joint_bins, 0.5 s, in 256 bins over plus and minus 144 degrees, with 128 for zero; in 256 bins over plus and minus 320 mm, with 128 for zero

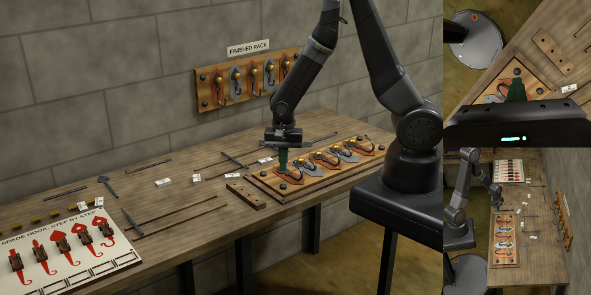R joints -38 36 113 0 30 89, 381 165 899, 0 0 -100, 78 62 0, 0. Torso joints 501. Base. Camera -457 1108 1572, 69 -58 -43, -66 -75 -5

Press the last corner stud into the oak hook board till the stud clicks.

128 118 125 128 140 128 107 128 128 128 128
